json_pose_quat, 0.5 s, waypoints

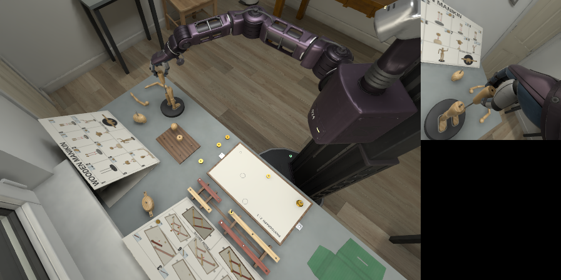R 685 -304 947, 14 2 -99, 99 -3 14, 20, tips 13 21 105, 20 54 105, 6 55 105, -8 35 48, -18 34 44. Base. Camera 480 363 1606, 0 -46 -89, -100 3 -2
{"arm": {"position": [0.685, -0.304, 0.947], "rotation": [0.040, 0.715, 0.696, 0.057], "gripper": 0.020, "thumb": [0.013, 0.021, 0.105], "index": [0.020, 0.054, 0.105], "middle": [0.006, 0.055, 0.105], "ring": [-0.008, 0.035, 0.048], "little": [-0.018, 0.034, 0.044]}, "base": [0.000, 0.000, 0.000]}

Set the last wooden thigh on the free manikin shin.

{"arm": {"position": [0.685, -0.304, 0.896], "gripper": 0.005, "thumb": [0.013, 0.030, 0.103], "index": [0.019, 0.050, 0.105], "middle": [0.005, 0.050, 0.103], "ring": [-0.009, 0.035, 0.048]}}
